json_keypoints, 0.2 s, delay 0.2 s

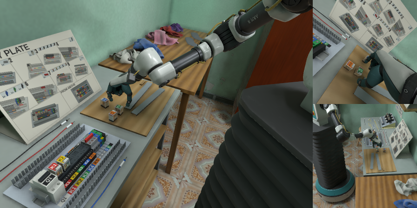R 324 -510 858, 0 0 -100, 77 -63 0, 39, tips 15 10 124, 15 84 125, 7 43 74, -10 40 66, -22 39 60. Base. Camera 452 144 1322, -33 -75 -57, -94 33 11
{"arm": {"points": [323.9, -510.1, 977.5, 301.3, -491.7, 857.5, 346.6, -528.9, 857.6], "thumb": [15.0, 9.9, 123.9], "index": [14.7, 83.9, 125.5], "middle": [6.6, 43.0, 73.6], "ring": [-9.9, 40.2, 65.8], "little": [-21.7, 38.8, 59.6]}, "base": [0.0, 0.0, 0.000]}

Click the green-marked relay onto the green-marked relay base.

{"arm": {"points": [324.1, -514.7, 966.0, 308.4, -501.7, 846.0, 340.0, -527.7, 846.0], "thumb": [15.0, 21.9, 124.9], "index": [14.7, 72.0, 125.5], "middle": [6.6, 43.0, 73.7], "ring": [-9.9, 40.2, 65.6], "little": [-21.5, 38.9, 59.1]}}
